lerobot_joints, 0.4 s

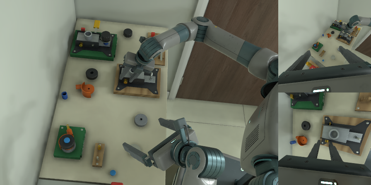R joints 72 35 -65 105 -119 97 136, 682 -171 855, 34 3 -94, -90 -26 -34, 38. L joints 99 61 -45 132 -81 90 42, 493 236 1193, 62 -39 -68, -54 -84 0, 128. Torso joints 593. Base. Camera 451 649 2049, 11 -54 -84, -94 -32 8
{"right_j1.pos": 71.9, "right_j2.pos": 34.8, "right_j3.pos": -65.1, "right_j4.pos": 105.1, "right_j5.pos": -118.9, "right_j6.pos": 96.7, "right_j7.pos": 136.3, "right_grip.pos": 29, "left_j1.pos": 99.3, "left_j2.pos": 61.4, "left_j3.pos": -44.6, "left_j4.pos": 131.9, "left_j5.pos": -81.5, "left_j6.pos": 90.5, "left_j7.pos": 42.3, "left_grip.pos": 100, "t1.pos": 592.5, "forward.pos": 0.0, "left.pos": 0.0, "turn_left.pos": 0.0}

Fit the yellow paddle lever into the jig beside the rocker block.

{"right_j1.pos": 76.4, "right_j2.pos": 41.4, "right_j3.pos": -64.8, "right_j4.pos": 105.4, "right_j5.pos": -109.3, "right_j6.pos": 96.8, "right_j7.pos": 105.5, "right_grip.pos": 29, "left_j1.pos": 99.3, "left_j2.pos": 61.4, "left_j3.pos": -44.6, "left_j4.pos": 131.9, "left_j5.pos": -81.5, "left_j6.pos": 90.5, "left_j7.pos": 42.2, "left_grip.pos": 100, "t1.pos": 592.5, "forward.pos": -0.1, "left.pos": 0.1, "turn_left.pos": 0.0}
